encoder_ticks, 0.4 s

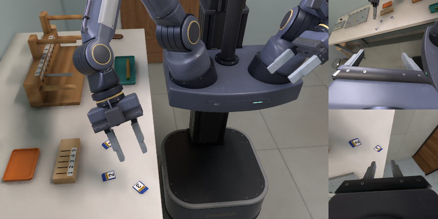R joints 38 13 9 106 20 37 -52, 469 -356 902, 48 31 -82, -15 95 27, 43. L joints -19 -3 -3 130 46 36 58, 340 20 1008, 26 -76 -59, -91 1 -41, 110. Torso joints 429. Camera 938 -331 1437, -75 8 -66, 9 100 1
2477,2197,2152,3259,2273,2473,1456,43,1827,2018,2013,3530,2569,2457,2703,110,429

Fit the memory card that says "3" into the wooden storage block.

2535,2295,2237,3217,2184,2457,1206,38,1827,2018,2013,3531,2570,2457,2701,110,429
